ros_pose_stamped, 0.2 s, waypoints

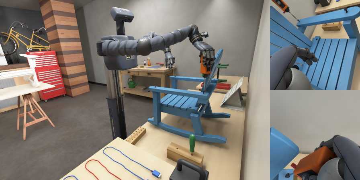R 698 -49 546, 1 -2 -100, 84 -54 2, 35, tips 21 21 124, 20 72 125, 4 71 125, -12 62 120, -28 67 109. L 350 275 474, 0 0 -100, -67 74 0, 73, tips 15 -3 125, 23 -90 126, 6 -91 125, -10 -40 66, -22 -40 59. Base. Camera 802 -914 664, -56 77 -30, 82 56 -7
right_pose: {position: {x: 0.6981, y: -0.0485, z: 0.5458}, orientation: {x: 0.878, y: 0.478, z: 0.000, w: 0.010}}
right_gripper: {position: 0.0355}
right_thumb: {thumb_x: 0.0212, thumb_y: 0.0211, thumb_z: 0.1241}
right_index: {index_x: 0.0196, index_y: 0.0719, index_z: 0.1253}
right_middle: {middle_x: 0.0036, middle_y: 0.0713, middle_z: 0.1254}
right_ring: {ring_x: -0.0123, ring_y: 0.0618, ring_z: 0.1204}
right_little: {little_x: -0.0275, little_y: 0.0669, little_z: 0.1092}
left_pose: {position: {x: 0.3495, y: 0.2750, z: 0.4742}, orientation: {x: -0.358, y: 0.934, z: 0.000, w: 0.001}}
left_gripper: {position: 0.0730}
left_thumb: {thumb_x: 0.0148, thumb_y: -0.0029, thumb_z: 0.1248}
left_index: {index_x: 0.0233, index_y: -0.0905, index_z: 0.1256}
left_middle: {middle_x: 0.0060, middle_y: -0.0912, middle_z: 0.1254}
left_ring: {ring_x: -0.0100, ring_y: -0.0405, ring_z: 0.0663}
left_little: {little_x: -0.0217, little_y: -0.0396, little_z: 0.0593}
base: {forward: 0.0000, left: 0.0000, turn_left: 0.000}

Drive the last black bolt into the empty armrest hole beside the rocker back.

right_pose: {position: {x: 0.7004, y: -0.0494, z: 0.5371}, orientation: {x: 0.878, y: 0.478, z: -0.004, w: 0.008}}
right_gripper: {position: 0.0206}
right_thumb: {thumb_x: 0.0202, thumb_y: 0.0491, thumb_z: 0.1161}
right_index: {index_x: 0.0198, index_y: 0.0529, index_z: 0.1203}
right_middle: {middle_x: 0.0034, middle_y: 0.0629, middle_z: 0.1237}
right_ring: {ring_x: -0.0123, ring_y: 0.0608, ring_z: 0.1204}
right_little: {little_x: -0.0274, little_y: 0.0668, little_z: 0.1092}
left_pose: {position: {x: 0.3515, y: 0.2746, z: 0.4735}, orientation: {x: -0.358, y: 0.934, z: 0.000, w: 0.000}}
left_gripper: {position: 0.0728}
left_thumb: {thumb_x: 0.0149, thumb_y: -0.0021, thumb_z: 0.1248}
left_index: {index_x: 0.0233, index_y: -0.0903, index_z: 0.1256}
left_middle: {middle_x: 0.0059, middle_y: -0.0910, middle_z: 0.1254}
left_ring: {ring_x: -0.0100, ring_y: -0.0407, ring_z: 0.0660}
left_little: {little_x: -0.0214, little_y: -0.0395, little_z: 0.0590}
